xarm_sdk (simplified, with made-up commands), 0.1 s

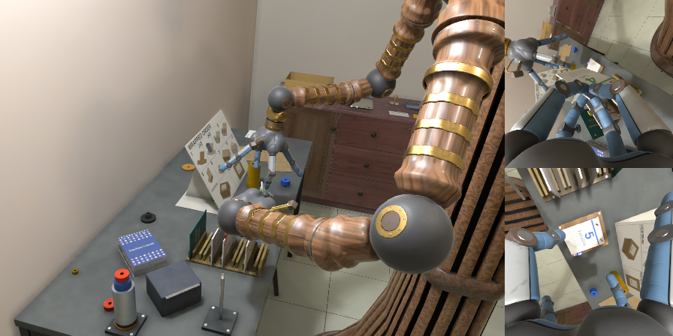R 496 -196 196, 13 4 -99, 46 -89 2, 120, tips 0 -70 179, 143 0 160, 0 69 179, -144 0 159. L 430 88 229, -5 -87 -50, -93 22 -29, 4, tips 0 12 177, 11 1 177, -1 -12 177, -12 0 177. Base. Camera 263 1052 878, 19 -87 -46, -97 -25 7
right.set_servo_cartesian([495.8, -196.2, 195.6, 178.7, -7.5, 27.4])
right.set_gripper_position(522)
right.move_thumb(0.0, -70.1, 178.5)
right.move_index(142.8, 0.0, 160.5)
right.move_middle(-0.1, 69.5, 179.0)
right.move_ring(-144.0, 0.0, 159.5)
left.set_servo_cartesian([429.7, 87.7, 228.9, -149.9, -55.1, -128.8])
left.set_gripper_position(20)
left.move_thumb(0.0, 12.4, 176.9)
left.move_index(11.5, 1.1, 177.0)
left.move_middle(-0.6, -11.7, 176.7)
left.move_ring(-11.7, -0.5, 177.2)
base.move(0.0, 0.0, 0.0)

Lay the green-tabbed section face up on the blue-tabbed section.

right.set_servo_cartesian([496.8, -196.3, 251.8, 179.8, -7.1, 53.1])
right.set_gripper_position(517)
right.move_thumb(0.0, -69.6, 178.5)
right.move_index(146.7, 0.0, 156.5)
right.move_middle(-0.1, 69.6, 178.2)
right.move_ring(-145.9, 0.0, 157.6)
left.set_servo_cartesian([436.8, 78.6, 228.1, -166.2, -67.0, -107.8])
left.set_gripper_position(0)
left.move_thumb(0.0, -5.3, 165.3)
left.move_index(-15.0, -1.4, 158.1)
left.move_middle(1.4, 14.3, 158.7)
left.move_ring(16.3, 2.4, 157.2)
